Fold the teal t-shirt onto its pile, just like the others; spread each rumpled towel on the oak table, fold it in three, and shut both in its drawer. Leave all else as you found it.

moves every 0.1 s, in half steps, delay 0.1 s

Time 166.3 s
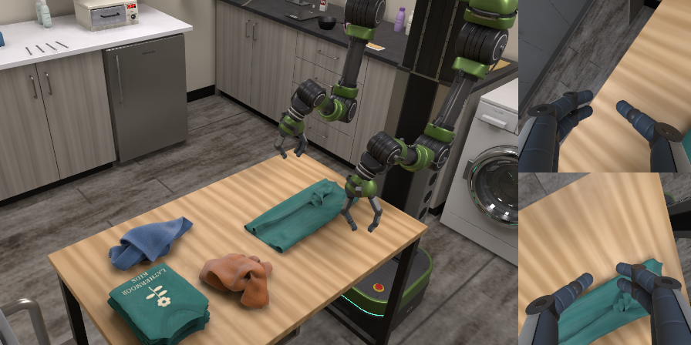C534 R535725620508599508593490536031t500476645i512524647m488523646e587710686 L582725523511587452410529531030t500524646i512476647m488477647e649705600

L434472462447570480500
L428470467445574476500
L422468476444576475500
L415466484443578473500
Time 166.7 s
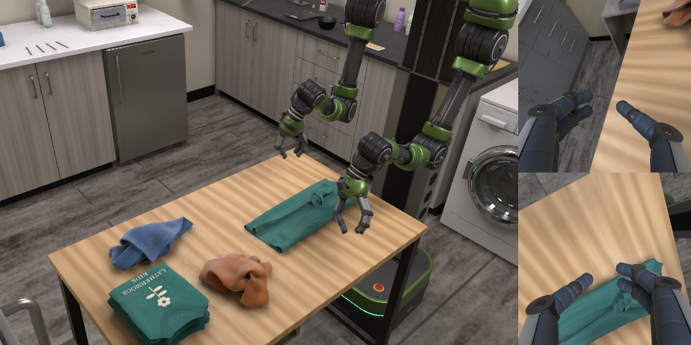C534 R535725620508599508593490536031t500476645i512524647m488523646e587710686 L572721516497569428429550551030t500524646i512476647m488477647e646704600

L409466494442580471500
L404466505441584469500
L402468517439586466500
L399472528438588464500
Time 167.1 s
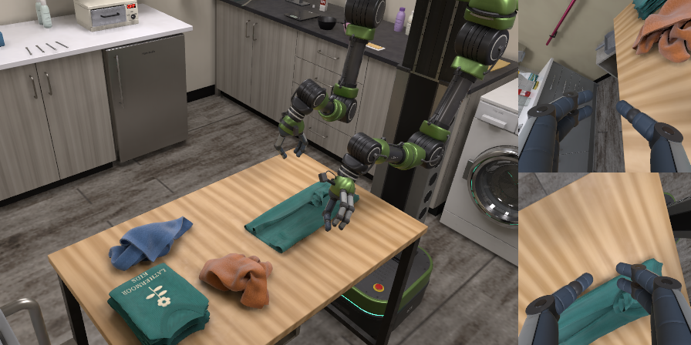C534 R535725620508599508593490536031t500476645i512524647m488523646e587710686 L557715513472547416463575554030t500524646i512476647m488477647e644704601

L399476542437588462500
L401482552438588460500
L406488561439588459500
L413496566441588458500
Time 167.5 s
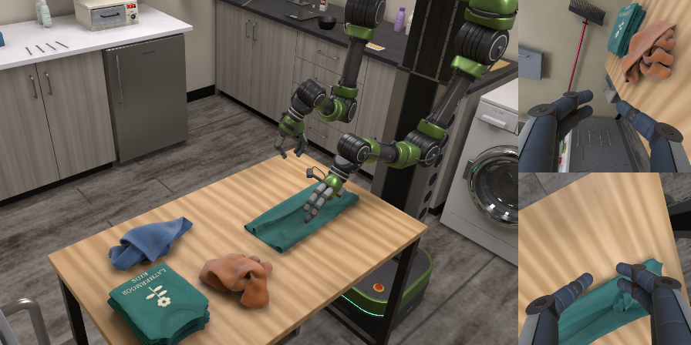C534 R535725620508599508593490536031t500476645i512524647m488523646e587710686 L540711518441528425502594533030t500524646i512476647m488477647e641703602

L421500568443588457500
L431506569443588457500
L443512570445588456500
L457516566447586456500
